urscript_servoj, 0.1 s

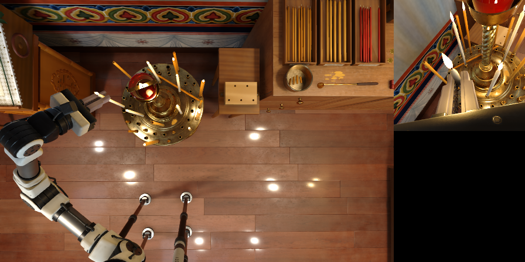R joints -54 83 41 102 85 91 3, 768 10 514, 49 -56 -66, -76 -65 -1, 6. Torso joints 666. Base. Camera 658 -238 1173, 1 -2 -100, -4 -100 2
servoj([-0.9413, 1.4414, 0.7124, 1.7807, 1.4861, 1.5901, 0.0498])
rq_move(241)
set_torso([0.666])
set_base([0.000, 0.000, 0.0000])

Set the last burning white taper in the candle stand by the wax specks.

servoj([-0.8225, 1.4389, 0.7368, 1.6250, 1.4735, 1.5665, 0.2148])
rq_move(255)
set_torso([0.661])
